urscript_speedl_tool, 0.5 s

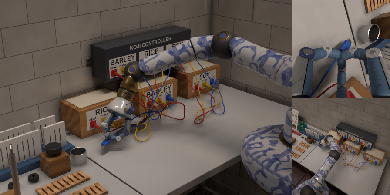R -139 700 1317, -36 82 -44, -93 -30 20, 1, tips 0 -9 132, 5 3 130, -8 6 132. Base. Camera 1548, -1 38 92, 100 1 0

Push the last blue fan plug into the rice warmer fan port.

speedl(in_tool([-0.038, -0.006, -0.073, -0.67, -0.21, 0.89]), a=5)
rq_move(255)
set_thumb([0.000, -0.001, 0.002])
set_index([0.001, 0.001, 0.002])
set_middle([-0.003, 0.000, 0.003])
set_base([0.000, 0.000, 0.000])
